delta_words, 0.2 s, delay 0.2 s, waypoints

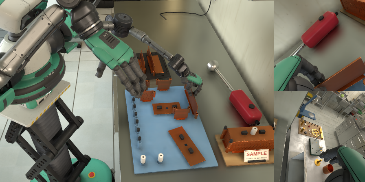R -37 413 484, 0 100 0, 90 0 -43, 96, tips 15 -12 123, 21 106 124, 4 106 125, -13 107 122, -28 104 102. L 294 906 958, 0 100 -1, -99 0 -10, 0, tips 15 -39 124, 24 -52 125, 6 -52 125, -10 -40 59, -21 -40 54. Base. Camera 990, 1 68 73, 100 -1 0

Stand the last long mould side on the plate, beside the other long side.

R left 1 tipaway 0 L left 12 up 73 away 34 tipaway 0t502484494i498509497m499507496r500500498l500499498 B500499500
